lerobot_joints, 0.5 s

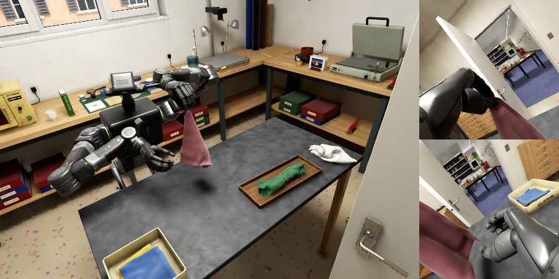R joints 102 34 -75 134 30 -88 155, 498 -4 200, 53 76 -37, 82 -58 0, 40, tips 15 20 124, 21 74 126, 4 75 126, -13 75 122, -27 77 109. L joints 147 33 -87 108 57 -84 76, 521 84 412, 70 1 -71, -71 0 -70, 0, tips 13 -43 123, 17 -55 125, 3 -53 124, -12 -50 121, -28 -51 109. Torso joints 178. Base. Camera 1300 -329 823, -70 46 -54, 59 81 -8
{"right_j1.pos": 101.5, "right_j2.pos": 34.4, "right_j3.pos": -75.3, "right_j4.pos": 133.9, "right_j5.pos": 29.8, "right_j6.pos": -88.2, "right_j7.pos": 155.3, "right_grip.pos": 42, "right_thumb_x.pos": 14.6, "right_thumb_y.pos": 19.5, "right_thumb_z.pos": 124.2, "right_index_x.pos": 20.9, "right_index_y.pos": 74.2, "right_index_z.pos": 125.5, "right_middle_x.pos": 3.8, "right_middle_y.pos": 74.7, "right_middle_z.pos": 125.5, "right_ring_x.pos": -12.6, "right_ring_y.pos": 74.7, "right_ring_z.pos": 121.6, "right_little_x.pos": -27.2, "right_little_y.pos": 76.5, "right_little_z.pos": 109.3, "left_j1.pos": 147.1, "left_j2.pos": 33.0, "left_j3.pos": -87.5, "left_j4.pos": 108.2, "left_j5.pos": 57.3, "left_j6.pos": -84.0, "left_j7.pos": 76.3, "left_grip.pos": 0, "left_thumb_x.pos": 13.0, "left_thumb_y.pos": -42.7, "left_thumb_z.pos": 122.9, "left_index_x.pos": 16.9, "left_index_y.pos": -55.1, "left_index_z.pos": 125.1, "left_middle_x.pos": 3.5, "left_middle_y.pos": -53.1, "left_middle_z.pos": 124.3, "left_ring_x.pos": -12.5, "left_ring_y.pos": -49.5, "left_ring_z.pos": 121.1, "left_little_x.pos": -28.0, "left_little_y.pos": -51.2, "left_little_z.pos": 108.7, "t1.pos": 177.6, "forward.pos": 0.0, "left.pos": 0.0, "turn_left.pos": 0.0}

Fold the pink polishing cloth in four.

{"right_j1.pos": 101.1, "right_j2.pos": 32.3, "right_j3.pos": -75.8, "right_j4.pos": 131.6, "right_j5.pos": 28.7, "right_j6.pos": -87.8, "right_j7.pos": 155.1, "right_grip.pos": 41, "right_thumb_x.pos": 14.7, "right_thumb_y.pos": 19.3, "right_thumb_z.pos": 124.2, "right_index_x.pos": 20.9, "right_index_y.pos": 74.2, "right_index_z.pos": 125.5, "right_middle_x.pos": 3.8, "right_middle_y.pos": 74.5, "right_middle_z.pos": 124.8, "right_ring_x.pos": -12.6, "right_ring_y.pos": 74.7, "right_ring_z.pos": 121.5, "right_little_x.pos": -27.3, "right_little_y.pos": 76.7, "right_little_z.pos": 109.3, "left_j1.pos": 147.1, "left_j2.pos": 33.0, "left_j3.pos": -87.5, "left_j4.pos": 108.2, "left_j5.pos": 57.3, "left_j6.pos": -84.0, "left_j7.pos": 76.3, "left_grip.pos": 0, "left_thumb_x.pos": 19.5, "left_thumb_y.pos": -71.6, "left_thumb_z.pos": 106.7, "left_index_x.pos": 19.9, "left_index_y.pos": -36.5, "left_index_z.pos": 117.1, "left_middle_x.pos": 4.3, "left_middle_y.pos": -46.2, "left_middle_z.pos": 120.7, "left_ring_x.pos": -12.5, "left_ring_y.pos": -50.1, "left_ring_z.pos": 121.1, "left_little_x.pos": -28.0, "left_little_y.pos": -51.2, "left_little_z.pos": 108.8, "t1.pos": 177.6, "forward.pos": 0.0, "left.pos": -0.3, "turn_left.pos": 0.0}
